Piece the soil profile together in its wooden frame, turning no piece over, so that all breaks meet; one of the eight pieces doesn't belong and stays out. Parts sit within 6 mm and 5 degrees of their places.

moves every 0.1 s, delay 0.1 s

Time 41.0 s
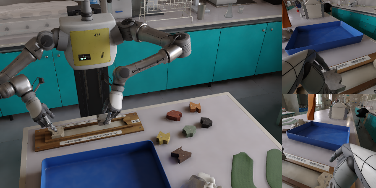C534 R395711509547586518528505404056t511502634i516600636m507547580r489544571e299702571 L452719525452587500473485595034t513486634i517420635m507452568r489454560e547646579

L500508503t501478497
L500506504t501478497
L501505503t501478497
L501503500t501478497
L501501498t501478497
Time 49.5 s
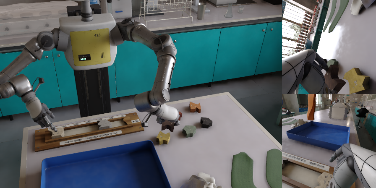C534 R395711509547586518528505404056t511502634i516600636m507547580r489544571e299702571 L528712511497585552400498499034t513486634i517420635m507451568r489454560e525639564

L478497529501468502500t500477496e499493501
L476496526501468502500t500477496e501493502
L474497524501468502500t500477496e504496503
L473498522500468502500t500477497e511501506
L471499521500468502500t500477497e516504509
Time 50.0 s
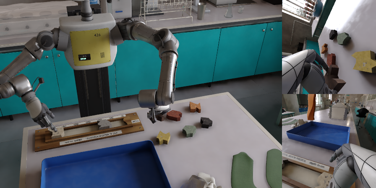C534 R395712509547586519528505404056t511502634i516600636m507547580r489544571e299702571 L513711524468585541417495444034t513486634i517419635m507451568r489454560e529634567

L469499519500469502500t500478496
L467500516500469502500t500477496
L465500513500469502500t500477496
L463501511500469502500t500478496
L460502510499468502500t500478496
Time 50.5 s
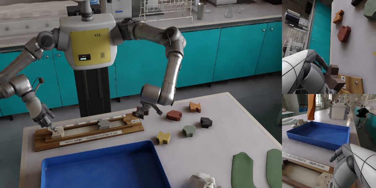C534 R395711509547586518528505404056t511502634i516600636m507547580r489544571e299702571 L494712531450585515461493408034t513486634i517419635m507451568r489454560e539635574

L459503508499469502500t500478496
L459504505499470502500t500478497
L461505502499472502500t500478497
L466506501499476502500t500478497
L474508501499483502500t500477496
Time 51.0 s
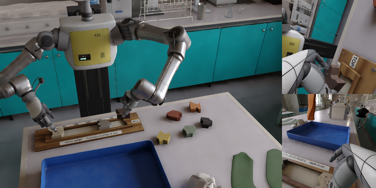C534 R395711509547586518528505404056t511502634i516600636m507547580r489544571e299702570 L475714533449585487509491401034t513486634i517420635m507451568r489454560e544636578

L483508501499489501500t500477496
L492505501500494501500t500477496
L498501501t500477496
Lt500477496
L501499501499500501500t500478497
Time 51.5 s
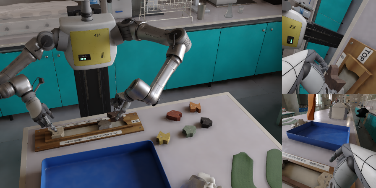C534 R395711509547586518528505404056t511502634i516600636m507547580r489544571e299702570 L467717532452585478528491404034t513486634i517419635m507451568r489454560e545639578

Lt500478497
Lt500477496
Lt500477496
Lt500477496
Lt500477496
L500499501t500477496
Lt500478497
Lt500478497
L501499501t500477496
Lt500477496
L501504501500499500500t500477496
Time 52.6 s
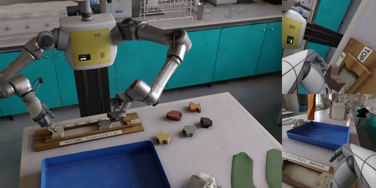C534 R395711509547586518528505404056t511502634i516600636m507547580r489544571e299702570 L467717532451584477528490404034t513486634i517420635m507451568r489454560e545639578

L502511502500498500500t500477496
L502513501500498500500t500477496
L502509499t500478497
L501506499t500478497
L500505501t500477496
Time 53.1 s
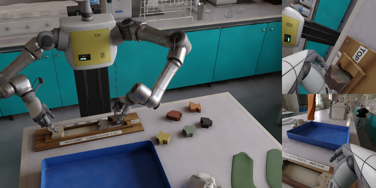C534 R395711509547586518528505404056t511502634i516600636m507547580r489544571e299702570 L467723531452584476530491405034t513486634i517420635m507451568r489454560e545642578

L500503503t500477496
L500501504t500477496
L500500503504500501500t500477496
L500501500509500503500t500477497
L499503498508500502500t500477497i502521495
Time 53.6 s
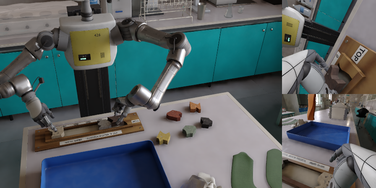C534 R395711509547587518528505404056t511502634i516600636m507547580r489544571e299702570 L467725532450585482530497405034t513486634i517420635m507451568r489454560e544645577

L497504498504500501500t501477496
L496503499t501477496
L495503500t501477496
L497502500t501477496
L499501500t500477496
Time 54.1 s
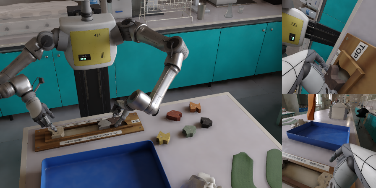C534 R395711509547587518528505404056t511502634i516600636m507547580r489544571e299702570 L465726531449585485530501405034t513486634i517420635m507451568r489454560e542648574

Lt500477496
Lt500477496
R500499501 Lt500479497i502519496
R491497499 L500500501t500491499i501509499
R477495495 L500499501t500501500i500499500
R462493492499501500500e485494516 L500498501
R451492490e482493521 L499497501i500499500
